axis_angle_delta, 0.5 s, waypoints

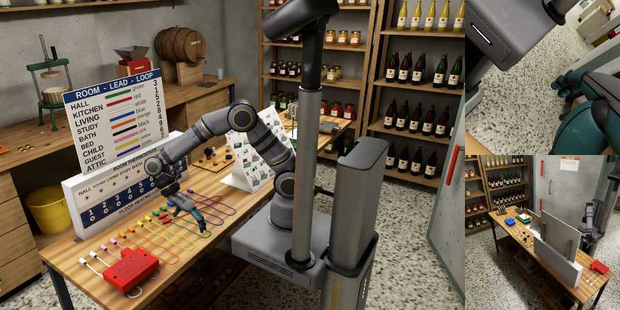R 295 247 134, 0 1 -100, -100 2 0, 81, tips 13 -26 94, 18 104 95, 3 105 96. Base. Camera -387 887 823, 55 -71 -44, -80 -59 -4

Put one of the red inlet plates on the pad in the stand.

position: 0.0 0.0 0.0; rotation: -0.12 -0.99 0.10 0.8; thumb: 0.0 0.0 0.0; index: 0.0 0.0 0.0; middle: 0.0 0.0 0.0
base: 0.0 10.4 0.0
